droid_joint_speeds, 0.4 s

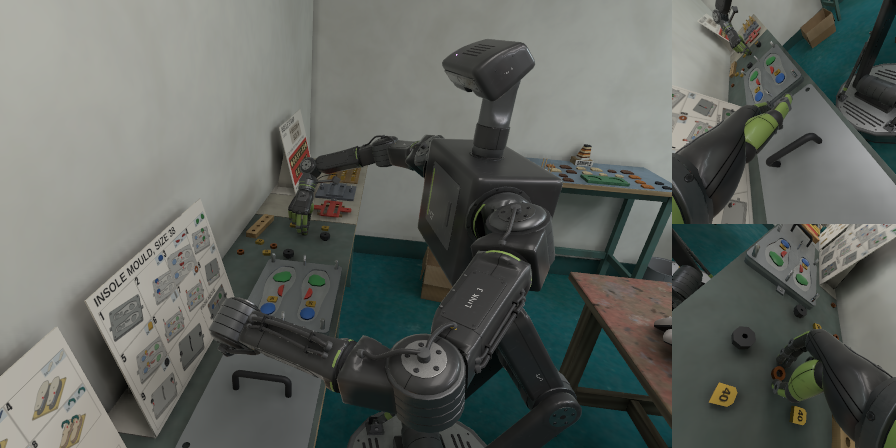R joints 38 75 -56 56 128 -75 -105, 372 -548 20, -1 0 -100, 35 94 -1, 26, tips 15 26 125, 24 67 126, 7 67 126, -10 40 66, -21 39 60. L joints 69 48 -79 85 112 -70 -74, 464 182 83, 0 -1 -100, 21 98 -1, 0, tips 65 -95 79, 23 -80 105, 5 -84 111, -13 -78 106, -31 -68 91. Torso joints 433. Base. Camera 418 799 699, -10 -89 -44, -99 9 5

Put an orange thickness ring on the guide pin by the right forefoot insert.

[-0.01, -0.05, 0.00, -0.06, -0.01, 0.00, -0.04, 0.97, 0.000, 0.014, 0.000, 0.000, -0.019, 0.000, 0.000, -0.019, 0.000, 0.000, 0.000, 0.000, 0.000, 0.000, 0.000, 0.00, 0.00, 0.00, 0.00, 0.00, 0.00, 0.00, 1.00, 0.000, 0.000, 0.000, 0.000, 0.000, 0.000, 0.000, 0.000, 0.000, 0.000, 0.000, 0.000, 0.000, 0.000, 0.000, 0.000, 0.000, 0.000, 0.000]
